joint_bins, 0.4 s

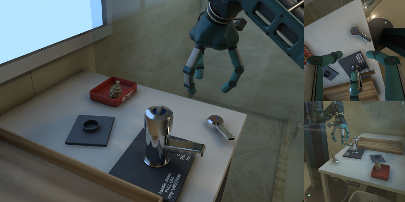R joints -6 -13 132 -21 -84 -150, 348 -10 156, 2 0 -100, -88 47 -1, 70, tips 0 -43 152, 37 22 152, -38 22 153. Torso joints 813. Base. Camera -2 442 434, 66 -55 -51, -63 -78 4

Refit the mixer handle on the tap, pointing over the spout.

172 129 82 128 168 140 121 128 128 128 128 128 128 128 128 128 128 128 128 128
